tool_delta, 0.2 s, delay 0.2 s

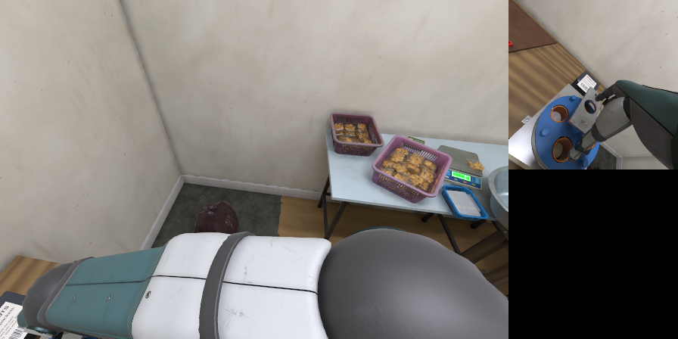R -351 513 83, -1 100 0, -99 -1 17, 72, tips 15 -12 123, 15 106 124, 6 43 74. Base. Camera 729, 0 72 69, 100 0 0

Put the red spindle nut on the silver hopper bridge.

R494503485500500501499t500500500i500500500m500500500 B500500500
